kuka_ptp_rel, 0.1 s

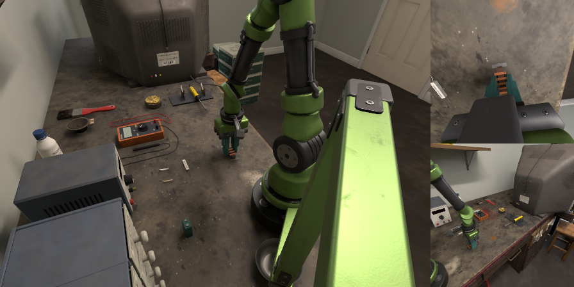R joints 29 13 -6 143 -4 28 1, 206 -139 22, 0 0 -100, -70 -71 0, 21. Camera 14 423 555, 30 -70 -65, -92 -40 0

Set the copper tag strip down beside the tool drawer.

PTP_REL {A1 0.04, A2 0.34, A3 0.06, A4 0.08, A5 0.23, A6 -0.49, A7 0.05}
GRIP(0.0)
